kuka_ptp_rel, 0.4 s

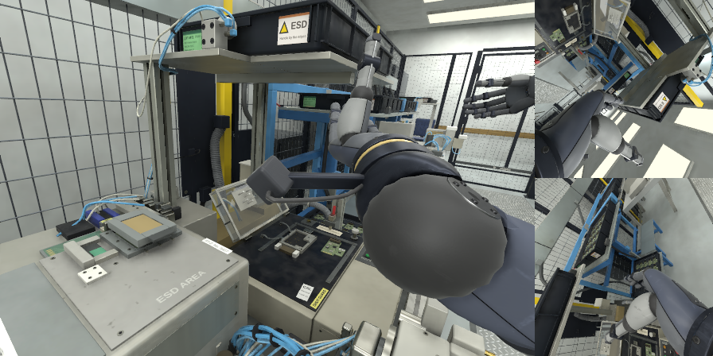R joints 36 13 -44 140 -3 -96 137, 496 2 1221, 58 80 -17, 72 -60 -36, 96, tips 15 -12 123, 21 106 124, 4 106 125, -13 107 122, -28 104 102. L joints -22 0 88 119 -49 83 -70, 216 487 1203, 55 -19 81, -80 14 58, 96, tips 15 12 123, 21 -106 124, 4 -106 125, -13 -107 122, -28 -104 102. Torso joints 793. Camera -99 648 1179, 94 -17 -30, -16 -99 5

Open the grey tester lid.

L: PTP_REL {A1 -2.37, A2 1.83, A3 -1.61, A4 0.40, A5 2.73, A6 -8.73, A7 9.47}
